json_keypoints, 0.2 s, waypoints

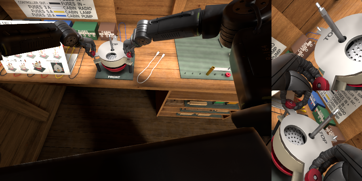R 612 -48 982, -1 -1 -100, 88 47 -1, 18, tips 6 24 104, 22 54 105, 5 54 104, -8 34 51, -18 33 46. L 652 155 983, -1 1 -100, -94 35 2, 20, tips 16 -23 104, 19 -57 105, 5 -54 104, -8 -34 53, -17 -33 48. Base. Camera 123 -8 1444, 49 -8 -87, -15 -99 0
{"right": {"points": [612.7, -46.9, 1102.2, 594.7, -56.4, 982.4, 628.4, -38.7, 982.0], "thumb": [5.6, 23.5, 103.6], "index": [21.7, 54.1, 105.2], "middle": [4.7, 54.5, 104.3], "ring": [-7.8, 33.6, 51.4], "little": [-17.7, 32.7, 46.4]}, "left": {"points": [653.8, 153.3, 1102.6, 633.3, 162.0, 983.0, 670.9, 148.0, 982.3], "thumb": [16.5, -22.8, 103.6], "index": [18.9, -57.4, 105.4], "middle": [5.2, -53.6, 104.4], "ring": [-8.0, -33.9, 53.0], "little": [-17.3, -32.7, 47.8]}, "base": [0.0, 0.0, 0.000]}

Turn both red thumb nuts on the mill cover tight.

{"right": {"points": [611.7, -47.0, 1103.6, 600.4, -43.3, 983.6, 623.0, -50.1, 983.6], "thumb": [20.1, 49.4, 93.7], "index": [17.7, 41.1, 101.2], "middle": [4.4, 44.4, 100.2], "ring": [-8.8, 33.6, 48.2], "little": [-17.5, 34.0, 43.9]}, "left": {"points": [652.7, 152.5, 1104.1, 647.5, 165.4, 984.2, 657.0, 141.8, 984.0], "thumb": [12.5, -44.3, 95.9], "index": [18.4, -41.3, 100.5], "middle": [4.3, -42.8, 100.3], "ring": [-7.9, -33.9, 49.8], "little": [-17.2, -32.7, 45.2]}, "base": [-0.5, 0.3, 0.000]}
